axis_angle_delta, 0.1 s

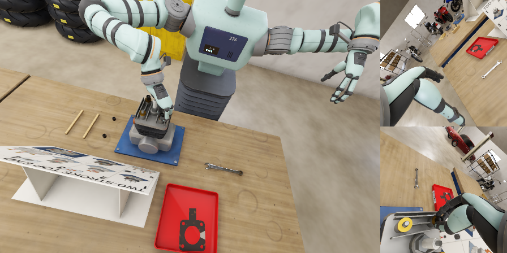R 517 -167 226, -3 -4 -100, 70 72 -5, 7, tips 11 28 104, 20 48 106, 5 47 104. L 391 329 397, 0 0 -100, -100 0 0, 81, tips 13 10 103, 18 -89 104, 3 -90 105. Base. Camera 871 -115 665, -60 8 -79, -14 97 20

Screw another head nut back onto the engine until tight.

right position: 0.0 -0.1 -0.1; rotation: -0.01 0.09 -1.00 3.6; gripper: 0.0; thumb: 0.6 1.2 -0.4; index: -0.2 -0.9 -0.4; middle: 0.0 -0.2 -0.1
left position: 0.0 0.0 0.0
base: 0.0 0.0 0.0
